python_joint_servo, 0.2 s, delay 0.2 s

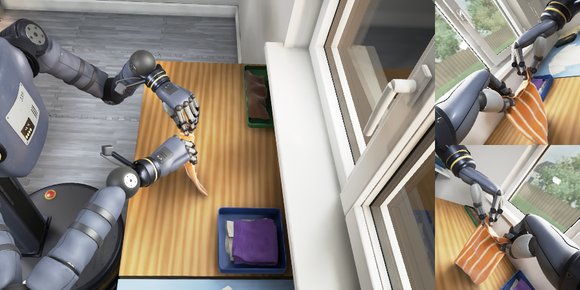R joints 91 58 -93 123 41 -25 54, 535 -67 984, 38 42 -82, 59 57 57, 0, tips 15 38 126, 21 51 126, 4 52 126, -12 47 121, -27 49 110. L joints 35 13 -20 122 40 -75 2, 536 17 982, 38 -41 -83, -61 56 -56, 0, tips 16 -38 126, 22 -53 127, 4 -52 127, -13 -47 122, -27 -49 109. Torso joints 592. Base. Camera 577 -668 1846, 4 59 -80, 100 0 5
right.servo_j([1.593, 1.005, -1.623, 2.151, 0.715, -0.442, 0.942])
right.gripper.move(0.000)
right.move_thumb(0.015, 0.038, 0.126)
right.move_index(0.021, 0.051, 0.126)
right.move_middle(0.004, 0.052, 0.126)
right.move_ring(-0.012, 0.047, 0.121)
right.move_little(-0.027, 0.049, 0.110)
left.servo_j([0.604, 0.225, -0.349, 2.135, 0.703, -1.303, 0.043])
left.gripper.move(0.000)
left.move_thumb(0.016, -0.038, 0.126)
left.move_index(0.022, -0.053, 0.127)
left.move_middle(0.004, -0.052, 0.127)
left.move_ring(-0.013, -0.047, 0.122)
left.move_little(-0.027, -0.049, 0.109)
torso.move(0.592)
base.move(0.000, 0.000, 0.000)

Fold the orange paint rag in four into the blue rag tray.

right.servo_j([1.894, 1.030, -1.867, 1.998, 1.271, -0.305, 0.527])
right.move_thumb(0.017, 0.062, 0.116)
right.move_index(0.020, 0.037, 0.120)
right.move_middle(0.004, 0.044, 0.122)
left.servo_j([0.845, 0.213, -0.521, 1.949, 0.692, -1.276, 0.201])
left.move_thumb(0.017, -0.063, 0.116)
left.move_index(0.020, -0.039, 0.121)
left.move_middle(0.005, -0.044, 0.123)
left.move_ring(-0.013, -0.046, 0.122)
